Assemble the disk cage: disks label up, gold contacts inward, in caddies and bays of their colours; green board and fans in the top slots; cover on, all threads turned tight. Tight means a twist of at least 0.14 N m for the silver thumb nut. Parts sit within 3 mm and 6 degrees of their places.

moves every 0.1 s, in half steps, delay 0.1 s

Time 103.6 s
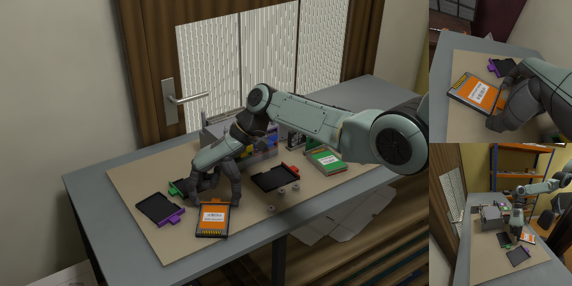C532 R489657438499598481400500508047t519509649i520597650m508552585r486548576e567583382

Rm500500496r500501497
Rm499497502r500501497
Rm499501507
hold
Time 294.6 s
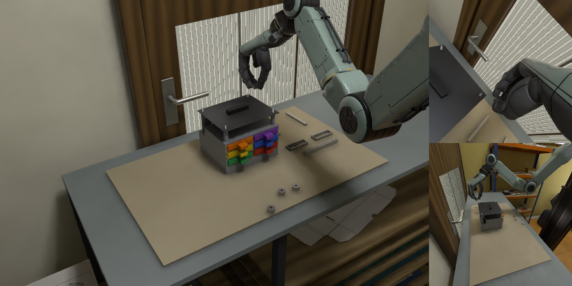C532 R521620522500600501421500561007t519542649i531569650m508568649r487552567e570602432

R485482483497436501500t501509497i499494498m500496498
R487490484497440501500
R489496485498444499500
R491502486500446500500t501510497
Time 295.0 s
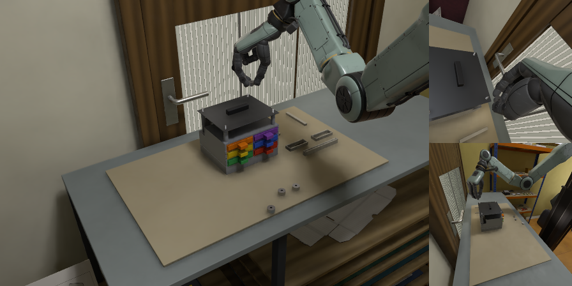C532 R518617518500600501402500519008t519541648i531569650m508568649r487552567e570595441

R491506486499448502500
R492510488497452501500t501512497i499494498
R493510491498460499500m500495498
R497508492498472499500
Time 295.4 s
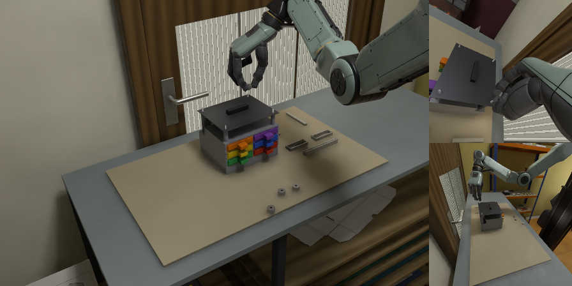C532 R516619515500600500402500480008t519542648i531569650m508568649r487552567e568588447

R498506495500484500500t502511497
hold
Rt501509497m500496498
hold
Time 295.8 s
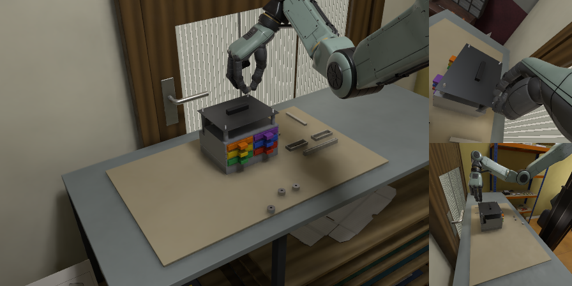C532 R515620514500600500405500470007t519542649i531569650m508568649r487552567e566586449

Ri499495498
R500504500
R500510500
R500514500t501512497i498494498m500495498
